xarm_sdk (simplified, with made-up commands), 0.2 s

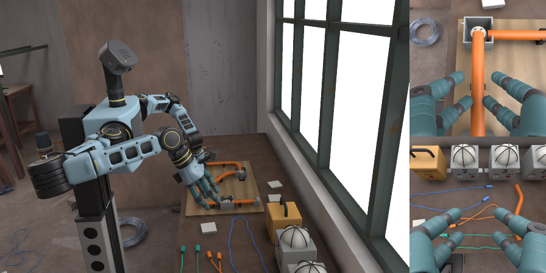R 387 -384 320, 49 1 -87, 0 -100 0, 42, tips 19 -29 131, 19 29 131, -19 29 131, -19 -28 131. L 323 335 87, 0 52 -86, 100 -1 0, 34, tips 19 25 131, 19 -25 131, -19 -14 129, -19 14 129. Base. Camera 391 -1237 832, -1 94 -35, 100 -1 -6
right.set_servo_cartesian([387.4, -384.4, 320.1, -179.7, -29.1, 0.1])
right.set_gripper_position(317)
right.move_thumb(18.6, -28.9, 131.4)
right.move_index(18.6, 29.1, 131.2)
right.move_middle(-18.6, 28.8, 131.1)
right.move_ring(-18.6, -28.4, 131.0)
left.set_servo_cartesian([323.4, 334.7, 86.9, -179.8, -31.1, 89.4])
left.set_gripper_position(261)
left.move_thumb(18.6, 25.3, 131.2)
left.move_index(18.6, -25.2, 131.3)
left.move_middle(-18.6, -13.9, 129.0)
left.move_ring(-18.6, 14.2, 129.3)
base.move(0.0, 0.0, 0.0)

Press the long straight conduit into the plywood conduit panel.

right.set_servo_cartesian([387.5, -384.4, 320.1, -179.7, -29.1, 0.1])
right.set_gripper_position(319)
right.move_thumb(18.6, -28.7, 131.3)
right.move_index(18.6, 29.0, 131.2)
right.move_middle(-18.6, 27.9, 130.4)
right.move_ring(-18.6, -28.8, 131.1)
left.set_servo_cartesian([324.3, 334.4, 73.6, -179.7, -31.1, 89.4])
left.set_gripper_position(265)
left.move_thumb(18.6, 25.5, 131.3)
left.move_index(18.6, -25.5, 131.3)
left.move_middle(-18.6, -1.3, 123.5)
left.move_ring(-18.6, 1.5, 123.7)
base.move(0.0, 0.2, 0.0)
